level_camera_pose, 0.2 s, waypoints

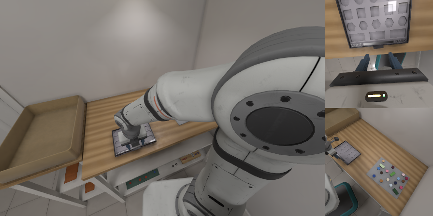R -130 520 288, -5 99 9, 92 1 38, 56. Base. Camera 1408, 0 69 73, 100 0 0
R468630322495599509592501538056 B500500500

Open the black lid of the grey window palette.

R468631322495599509592501538056
